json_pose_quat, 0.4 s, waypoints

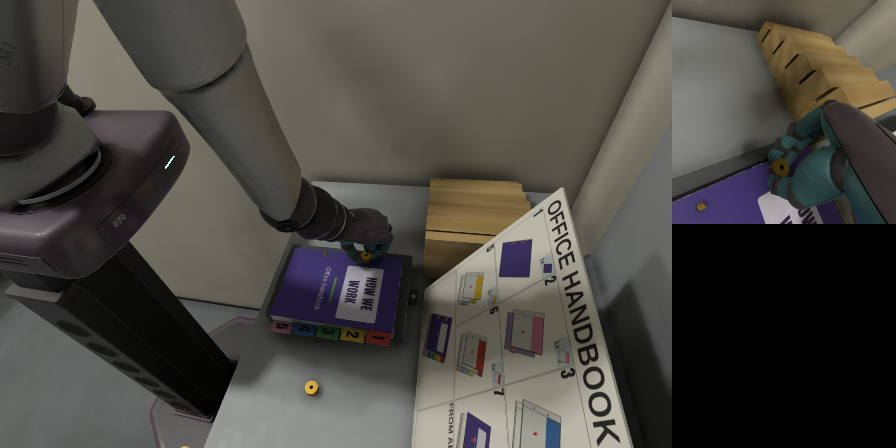R 428 133 63, 0 0 -100, 75 66 0, 13, tips 13 29 125, 24 55 126, 6 59 126, -10 43 56, -22 41 51. Base. Camera 535 -267 586, -25 64 -72, 97 22 -13
{"arm": {"position": [0.428, 0.133, 0.063], "rotation": [0.002, -0.414, -0.910, -0.002], "gripper": 0.013, "thumb": [0.013, 0.029, 0.125], "index": [0.024, 0.055, 0.126], "middle": [0.006, 0.059, 0.126], "ring": [-0.010, 0.043, 0.056], "little": [-0.022, 0.041, 0.051]}, "base": [0.000, 0.000, 0.000]}

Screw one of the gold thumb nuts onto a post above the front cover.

{"arm": {"position": [0.428, 0.132, 0.063], "rotation": [0.000, -0.423, -0.906, 0.000], "gripper": 0.031, "thumb": [0.014, 0.025, 0.124], "index": [0.025, 0.071, 0.124], "middle": [0.006, 0.070, 0.125], "ring": [-0.010, 0.042, 0.060], "little": [-0.022, 0.040, 0.054]}}
